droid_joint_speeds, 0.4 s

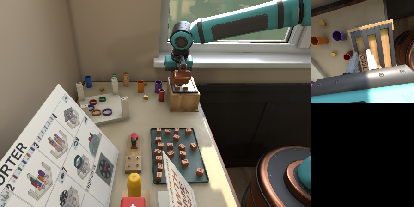R joints 20 10 98 -14 67 -104, 708 -283 103, 0 -24 -97, -100 0 0, 24. Camera 871 588 572, -7 -82 -56, -100 6 3

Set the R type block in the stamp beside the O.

[-0.06, -0.03, -0.08, 0.02, 0.12, 0.06, 0.78]
